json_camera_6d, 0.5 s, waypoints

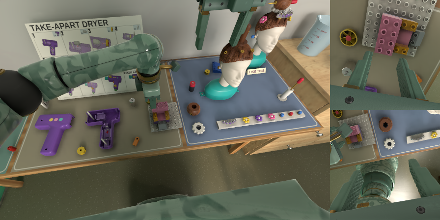R 115 -153 327, 0 54 84, 99 -14 9, 71. L -46 -35 543, 0 54 84, 17 83 -53, 39. Base. Head -9 57. Camera 545, 0 -54 -84
{"right": {"position": [0.115, -0.153, 0.327], "rotation": [-0.164, -0.829, 0.535, 0.987, -0.140, 0.085], "gripper": 0.071}, "left": {"position": [-0.046, -0.035, 0.543], "rotation": [0.985, -0.145, 0.092, 0.172, 0.832, -0.527], "gripper": 0.039}, "base": [0.000, 0.000, 0.000], "head": [-0.150, 1.001]}

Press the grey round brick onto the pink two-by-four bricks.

{"right": {"position": [0.115, -0.153, 0.327], "rotation": [-0.164, -0.829, 0.535, 0.987, -0.140, 0.085], "gripper": 0.071}, "left": {"position": [-0.170, -0.006, 0.526], "rotation": [0.978, -0.173, 0.119, 0.210, 0.820, -0.532], "gripper": 0.050}, "base": [0.000, 0.000, 0.000], "head": [-0.150, 1.001]}
